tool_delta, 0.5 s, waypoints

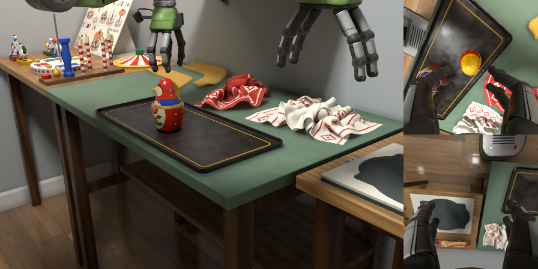R 196 164 732, 0 100 0, -68 0 73, 126, tips 18 -74 147, 18 74 147, -18 74 147, -18 -74 147. L -99 257 1207, 0 100 0, 34 1 94, 62, tips 19 39 147, 18 -39 146, -18 -39 146, -18 40 146. Camera 399, -1 36 93, 100 3 0

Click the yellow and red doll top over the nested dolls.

L499498572500500500501i500500500m500500500r500500500
